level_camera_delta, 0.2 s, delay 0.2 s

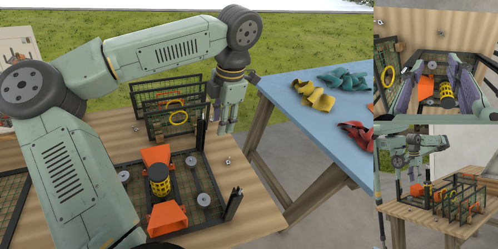R 97 348 373, 0 100 1, 32 0 -95, 46. Base. Head -24 44. Camera 550, 0 69 72, 100 0 0

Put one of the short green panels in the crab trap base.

R418481579503504501490 B500500500 E499500
